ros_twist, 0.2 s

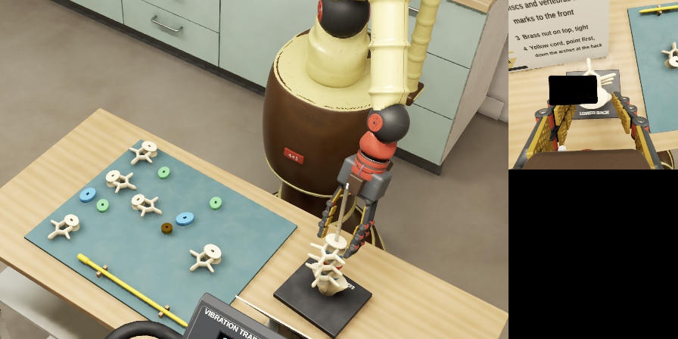R 538 305 193, 39 -4 -92, -9 -100 0, 61. Base. Camera 1500 678 1417, -60 -37 -72, -57 82 5

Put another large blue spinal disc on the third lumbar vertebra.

twist: {linear: {x: -0.069, y: 0.005, z: 0.029}, angular: {x: 0.00, y: 0.00, z: 0.00}}
gripper: {position: 0.061}
cmd_vel: {linear: {x: 0.000, y: 0.000}, angular: {z: 0.00}}
